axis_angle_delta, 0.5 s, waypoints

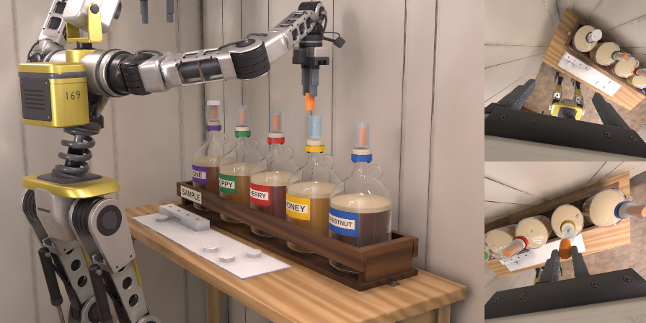R 409 -497 457, 0 1 -100, -37 -93 -1, 23. L 427 122 671, 0 0 -100, 0 -100 0, 110. Base. Camera -1051 -1481 589, 75 63 -18, 64 -77 -1

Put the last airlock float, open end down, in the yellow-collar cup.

right position: 0.6 -1.4 -0.6; rotation: -0.52 -0.25 -0.82 1.1; gripper: 1.4
left position: 0.0 0.0 0.0
base: 0.0 0.0 0.0
